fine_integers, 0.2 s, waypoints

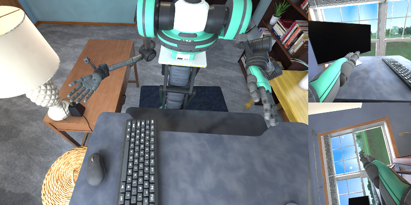R 363 -436 481, 59 40 70, 77 -53 -35, 29, tips 55 104 74, 27 143 96, 5 153 102, -17 145 97, -39 121 87. L 472 164 566, 51 -45 -73, -85 -39 -35, 29, tips 55 -104 74, 27 -143 96, 5 -153 102, -17 -145 97, -40 -121 87. Camera 782 -63 966, -58 -9 -81, -14 99 -1
36270,-43563,48088,-9427,-408,-19115,2949,5548,10379,7435,2664,14337,9641,472,15320,10175,-1750,14474,9728,-3949,12125,8747,47166,16433,56552,23075,-16911,11199,2945,5508,-10396,7419,2662,-14337,9641,456,-15346,10218,-1727,-14500,9737,-3952,-12129,8743

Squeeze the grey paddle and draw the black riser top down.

39326,-43470,44102,-7146,1268,-17888,2948,5483,10390,7432,2670,14339,9637,478,15334,10159,-1730,14519,9697,-4045,12340,8472,46280,19277,52136,23613,-18887,7439,2961,5511,-10390,7426,2670,-14339,9637,478,-15287,10161,-1734,-14502,9733,-4049,-12344,8467
